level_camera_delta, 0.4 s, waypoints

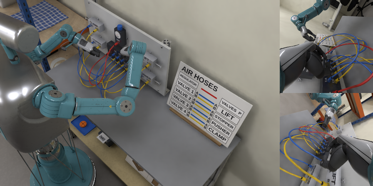R -56 1042 1082, 17 97 18, -65 -2 76, 6, tips 18 32 106, 18 62 108, 7 44 74. L -255 1108 1204, 47 87 16, -74 29 60, 6, tips 17 -32 106, 18 -62 108, 6 -43 74. Base. Camera 1337, 0 77 64, 100 0 0

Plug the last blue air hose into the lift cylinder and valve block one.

R471496470500500501501t500500500i500500500m500500500 L485500477500500500501t500500500i500500500m500500500 B500500500
